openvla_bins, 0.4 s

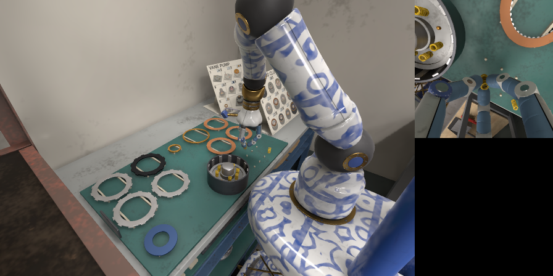R 149 19 806, -2 85 53, 62 -40 68, 8, tips 0 -11 146, 11 6 147, -11 6 146. Base. Camera 562, -1 -84 -54

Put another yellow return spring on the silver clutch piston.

82 155 71 122 125 132 0 128 128 128 128 128 128 128 128 128 128 128 128
